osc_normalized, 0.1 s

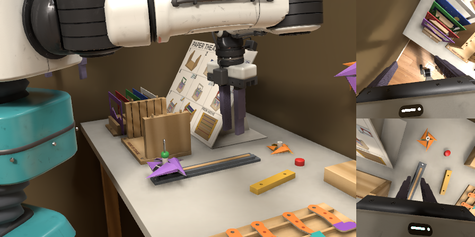R 478 -319 96, 5 -2 -100, -49 -87 0, 34. L 514 239 204, 0 0 -100, 0 -100 0, 128. Base. Camera -422 -598 416, 86 41 -30, 42 -91 -4

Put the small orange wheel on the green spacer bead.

[0.103, -0.100, -0.023, 0.000, 0.000, 0.000, 0.47, 0.000, 0.000, 0.000, 0.000, 0.000, 0.000, -1.00, 0.000, 0.000, 0.000]
